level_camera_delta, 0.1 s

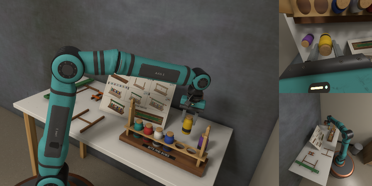R 296 585 919, -1 100 0, -95 -1 32, 43. Camera 735, 4 44 89, 100 -10 0

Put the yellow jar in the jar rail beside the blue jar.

R482492464500476500490
